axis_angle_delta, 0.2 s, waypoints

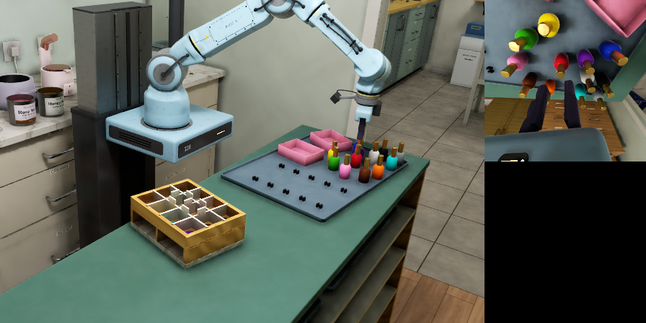R 647 174 994, 0 0 -100, -27 96 0, 26. Base. Camera 1105 -1252 1524, -47 78 -41, 84 54 7

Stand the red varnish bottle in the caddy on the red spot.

position: 0.0 0.1 -1.0
